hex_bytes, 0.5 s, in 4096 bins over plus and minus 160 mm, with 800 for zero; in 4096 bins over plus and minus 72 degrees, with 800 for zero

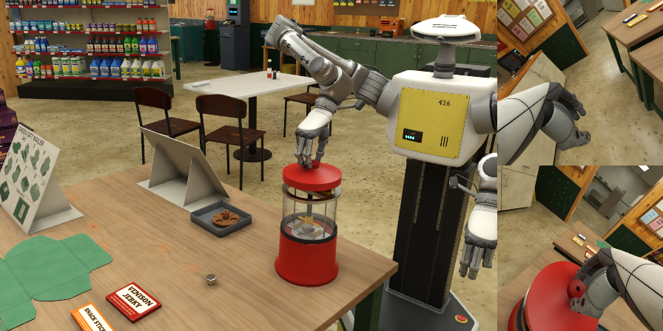R 179 437 1123, -1 100 0, -73 -1 -68, 31, tips 14 25 134, 26 73 135, 6 73 135, -11 47 60. L 513 590 833, 0 100 0, 50 0 87, 30, tips 15 -27 134, 25 -73 135, 7 -74 135, -11 -44 71. Base. Camera 794, 0 37 93, 100 0 0

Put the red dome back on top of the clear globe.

8067F688B800800800D657F3800800800800800800800800800800800800800800800800800B4E800800800800800800800800800800800800800800800
